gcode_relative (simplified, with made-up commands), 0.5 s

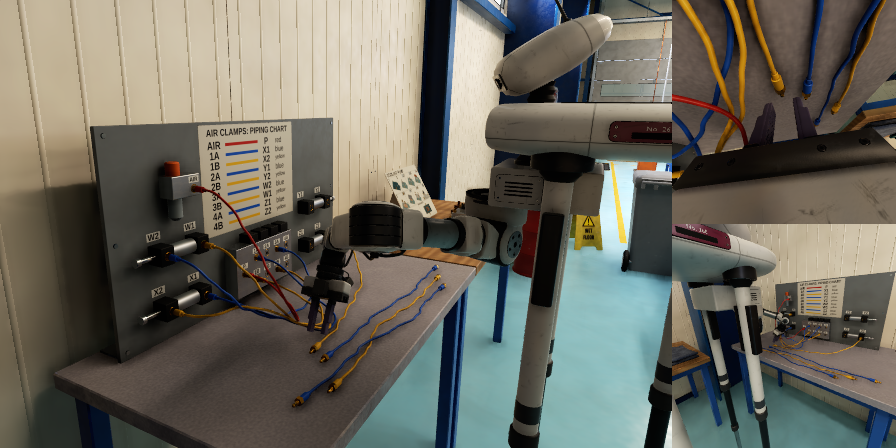R 601 170 918, -5 51 -86, -100 -7 2, 26. Base. Camera 63 1070 1443, 46 -85 -24, -88 -48 1

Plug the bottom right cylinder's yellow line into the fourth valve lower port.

G91 G1 X1.7 Y-2.8 Z-14.4 A-0.1 B-0.6 C0.1 S26.3
